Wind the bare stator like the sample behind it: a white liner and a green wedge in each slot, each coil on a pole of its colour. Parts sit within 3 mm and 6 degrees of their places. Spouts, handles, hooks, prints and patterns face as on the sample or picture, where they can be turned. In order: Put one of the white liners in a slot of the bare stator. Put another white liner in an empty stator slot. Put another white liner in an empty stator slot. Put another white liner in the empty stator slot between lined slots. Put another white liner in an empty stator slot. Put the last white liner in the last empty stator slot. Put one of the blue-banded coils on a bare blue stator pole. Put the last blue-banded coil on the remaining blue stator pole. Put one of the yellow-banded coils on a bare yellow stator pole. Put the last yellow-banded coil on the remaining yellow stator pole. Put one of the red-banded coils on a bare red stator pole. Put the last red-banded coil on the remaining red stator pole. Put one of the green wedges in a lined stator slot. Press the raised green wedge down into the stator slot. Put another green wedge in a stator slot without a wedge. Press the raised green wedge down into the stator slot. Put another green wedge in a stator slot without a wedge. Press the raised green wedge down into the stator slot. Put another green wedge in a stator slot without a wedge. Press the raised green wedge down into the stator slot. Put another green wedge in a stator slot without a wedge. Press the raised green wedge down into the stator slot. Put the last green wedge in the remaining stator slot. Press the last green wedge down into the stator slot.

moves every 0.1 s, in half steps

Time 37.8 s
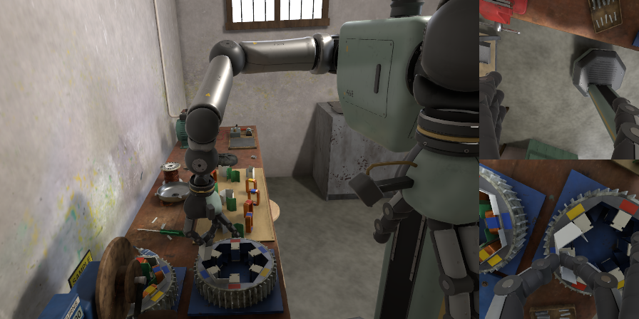C522 R472625417492599507587504550000t500493644i523587641m500506646r477587641e491518477 L547562316500600500483500599126t500576645i523426647m500426647r477426647e616459321

R502520496
R501508502
hold
hold
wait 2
R502500506
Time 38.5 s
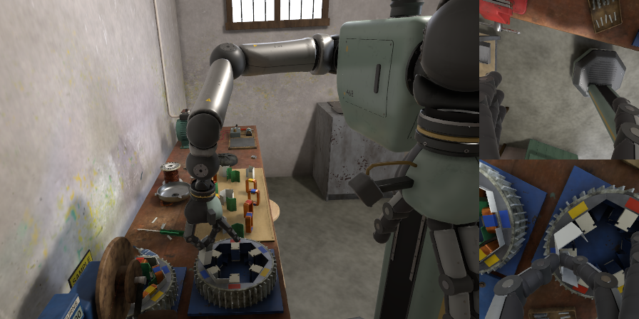C522 R472627417491599506586504550000t500493644i523587641m500506646r477587641e492519476 L547562316500600500483500599126t500576645i523426647m500426647r477426647e616459320

hold
hold
hold
R503506505496500498500
R504512509492500499500
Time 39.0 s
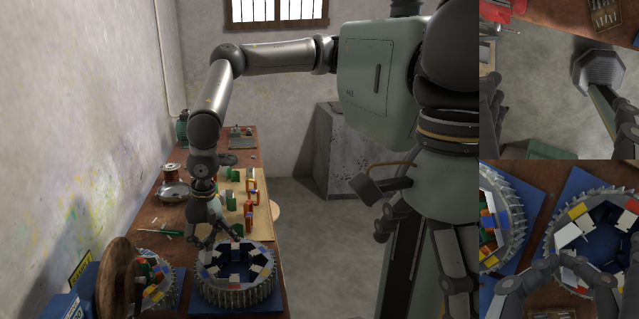C522 R472628418492600505586504550000t500493644i523587641m500506646r477587641e491520477 L547562316500600500483500599126t500576645i523426647m500426647r477426647e616459320

R503512508
R502508503
R506504501499500496500
R508500501500500490500
R502500503500498483500
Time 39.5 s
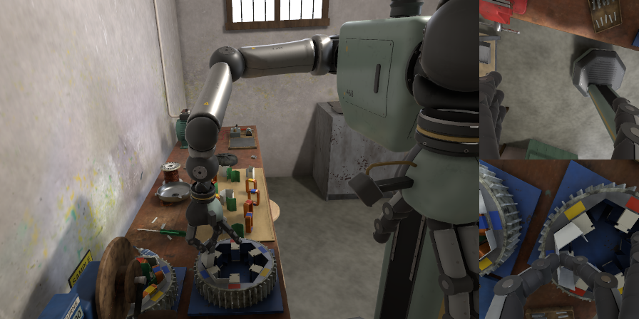C522 R473630418496600503587502550000t500493644i523587641m500506646r477587641e491522479 L547562316500600500483500599126t500576645i523426647m500426647r477426647e616459320

R495502503501500477500
R491502504500500473500
R490504503499500474500
R493508500501500484500
R497510500504500495500
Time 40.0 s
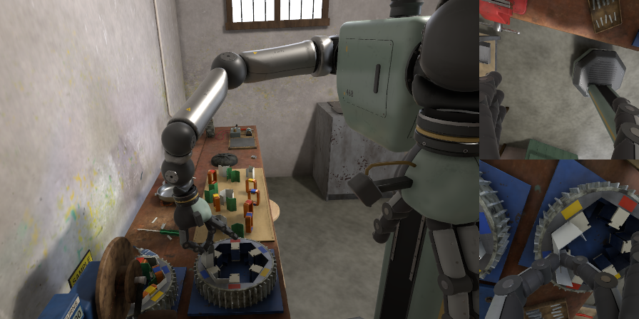C522 R471632418516599503585484550000t500493644i523587641m500506646r477587641e492525473 L547562316500600500483500599126t500576645i523426647m500426647r477426647e616459320

R502506499
hold
R501500504
hold
R502502503
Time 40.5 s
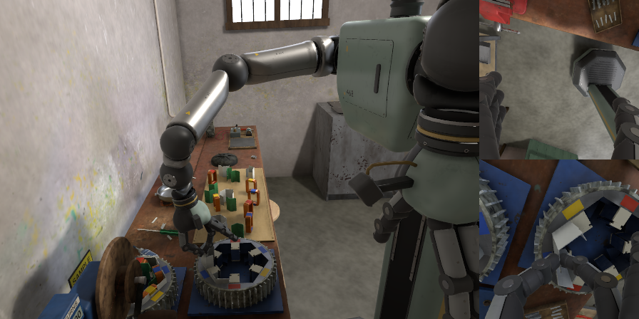C522 R470632418517598505585483550000t500493644i523587641m500506646r477587641e493526471 L547562316500600500483500599126t500576645i523426647m500426647r477426647e616459321

R501512502500502497500
R500522500500502493500
R501528502
R502532503500500500500
R502530503
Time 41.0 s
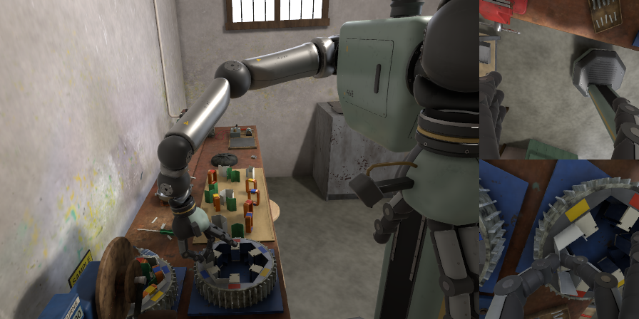C522 R470638418520598505585481549000t500493644i523587641m500506646r477587641e495531468 L547562316500600500483500599126t500576645i523426647m500426647r477426647e616459320

R502524503
R502518503
R502510503
R503506505
hold
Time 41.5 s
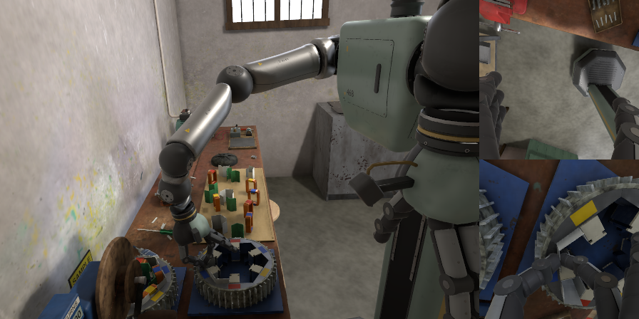C522 R470642418519598505585481549000t500494644i523587641m500506646r477587641e496533466 L547562316500600500483500599126t500576645i523426647m500426647r477426647e616459320

hold
R502502503t500508496m500486493
R501498502t500503499m500495498
R501496502t500499500m500500501
R501494502m500501500
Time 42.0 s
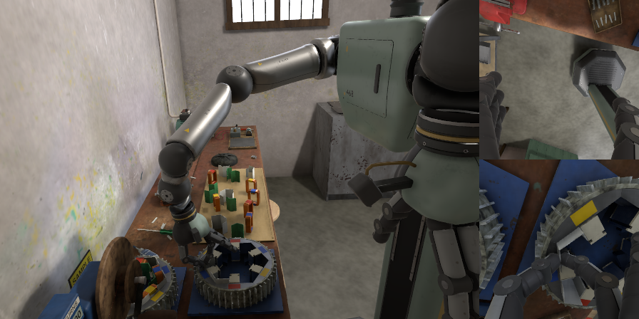C522 R470641418520598505585481549000t500492644i523587641m500508647r477587641e496533466 L547562316500600500483500599126t500576645i523426647m500426647r477426647e616459320

R503486500500488500500t500499500
R502478503498476501500t500499500m500500499
R502480506497476507500t500497500m500502499
R501488512495482511500i500502499r500502499
R498492514493484515500t500497500i500508494r500508494
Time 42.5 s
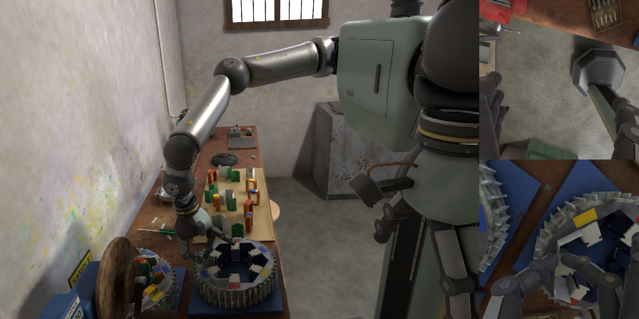C522 R470638418514599506577485563002t500490644i523588641m500510646r477588641e494528469 L547562316500600500483500599126t500576645i523426647m500426647r477426647e617459321

R499492516493484515500t500497500m500502500
R499492513492484513500
R499492513490486514500t500498501i500511491r500511491
R501492512489486513500
R499492513491478511500
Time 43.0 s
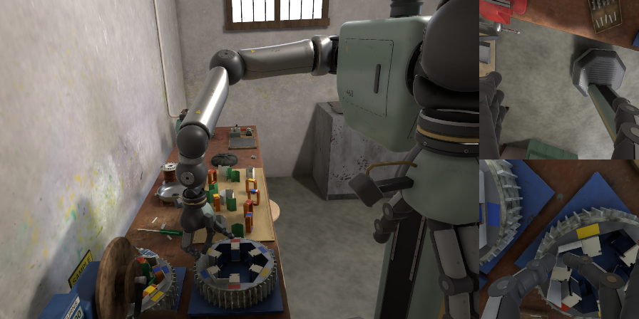C522 R469636421500600498566502575007t500487645i523598633m500511646r477598633e491524481 L547562316500600500483500599126t500576645i523426647m500426647r477426647e616459320

R499496508495448506500i500507494r500507494
R501500504498418501500i500504496r500504496e502472486
R501498502500402500500
R501498502500400500500e502486486
R501498502500400500500e500506497 Le497500495
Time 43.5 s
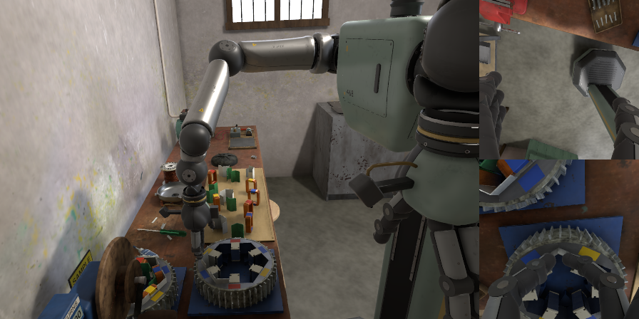C522 R468636422501600496492504600007t500487645i523602629m500511646r477602629e491518481 L547562316500600500483500599126t500576645i523426647m500426647r477426647e616459320

R502500503500408500500e498510497
R502504503500444500500e499514496
R503510500500480500500
R501510502
R504508502
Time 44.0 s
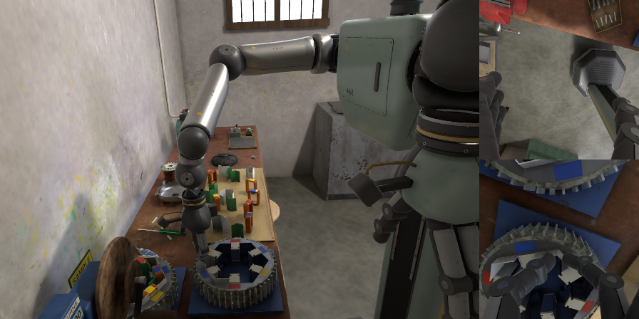C522 R468638422502600497458504591007t500487645i523603629m500511646r477603629e491520480 L547562316500600500483500599126t500576645i523426647m500426647r477426647e616458320

R506508501
R506512501
hold
hold
Rt500497501
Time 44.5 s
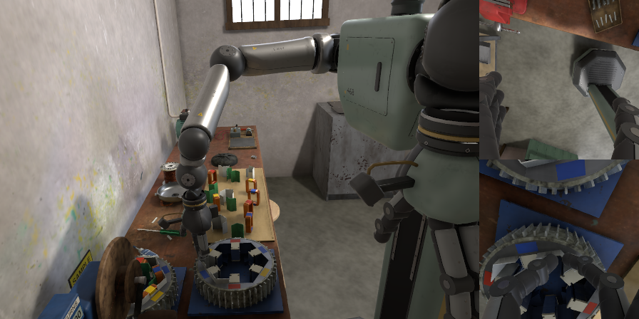C522 R469638421502600496458504591004t500490644i523603629m500511646r477603629e491521480 L547562316500600500483500599126t500576645i523426647m500426647r477426647e616458320

R503510505t500496502
R503508505t500493502m500502500
R502500503t500489502m500505500
R501492502t500488502
R503482500t500489502
R502472503t500496501
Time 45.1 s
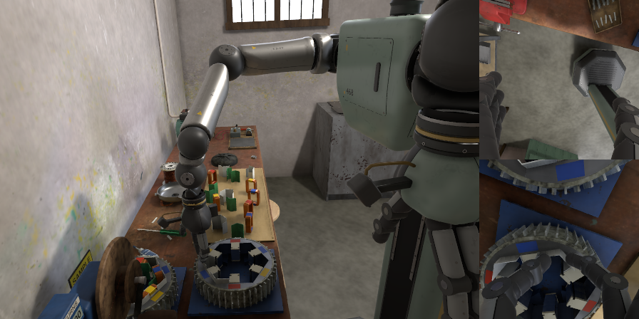C522 R469637421502600497458504591018t500480645i523603629m500516646r477603629e491520480 L547562316500600500483500599126t500576645i523426647m500426647r477426647e616458320

R504460519t500502500
R506456540501504502500
R508464570504508502500
R511478595506508501500
R513488608507510503500
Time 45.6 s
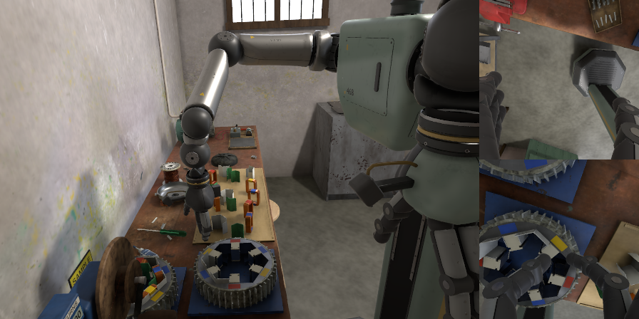C522 R470628432501600499462501592017t500481645i523603629m500516646r477603629e490512494 L547562316500600500483500599126t500576645i523426647m500426647r477426647e616458320

R513496608507510503500t500501500
R513498611508510501500
R515500610508510501500e512502582
R515504607508510501500e516526592
R513508604508510501500e521538591
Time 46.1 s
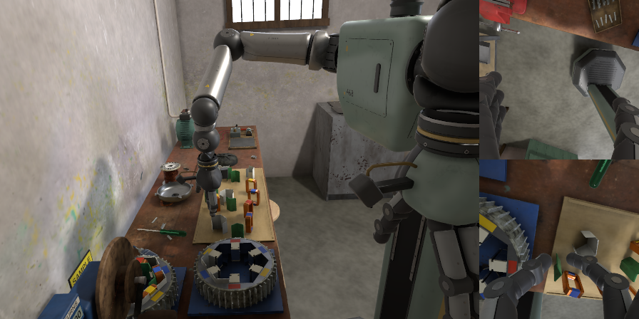C522 R473628465499600506472494596016t500482645i523603629m500516646r477603629e492511517 L547562316500600500483500599126t500576645i523426647m500426647r477426647e616459320

R512520592507508503500e520536569
R511532573506508501500e517538552
R507538547506506501500e508536521
R503540522504504502500e500528500
R503532508503502500500e498524494
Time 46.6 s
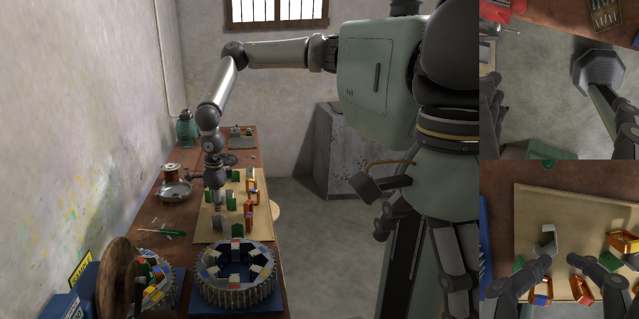C522 R475635481498599511478489597016t500482645i523603629m500516646r477603629e496520529 L547562316500600500483500599126t500576645i523426647m500426647r477426647e616459320

R502522503e498518494
Re497506492
R503502500
hold
hold
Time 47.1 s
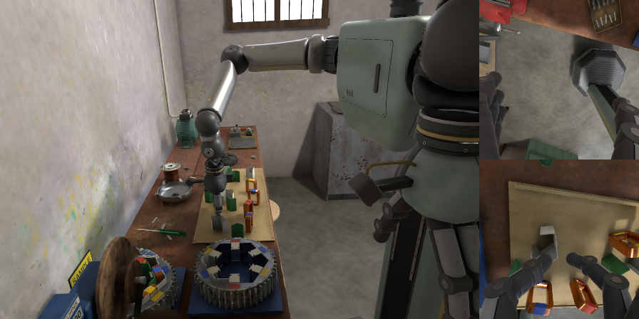C522 R475639482498599512478488597016t500482645i523603629m500516646r477603629e496523528 L547562316500600500483500599126t500576645i523426647m500426647r477426647e616459320

hold
hold
R500500500
hold
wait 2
R501514502498502501500
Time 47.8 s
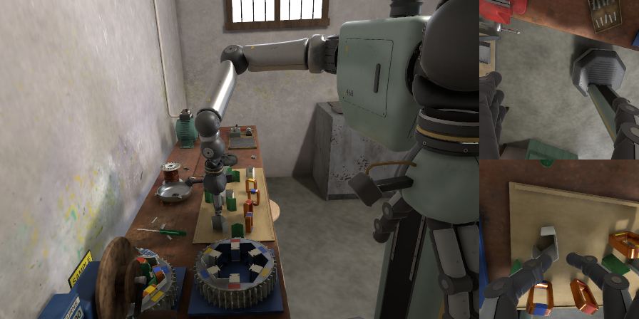C522 R475640482498599512478488597016t500482645i523603629m500516646r477603629e496523528 L547562316500600500483500599126t500576645i523426647m500426647r477426647e616459320

R502528503
R504530502
R501522502
R501510502
hold
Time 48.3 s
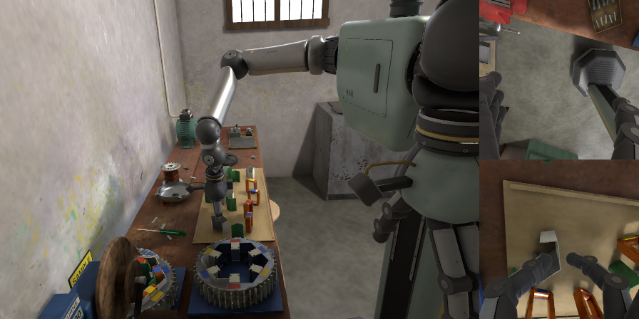C522 R475646482498599511479488597016t500482645i523603629m500516646r477603629e496527527 L547562316500600500483500599126t500576645i523426647m500426647r477426647e616459320

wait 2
R501500502t500502500m500499500
Rt500506500m500496500
hold
Rt500506500m500496500
Rt500506500m500496500
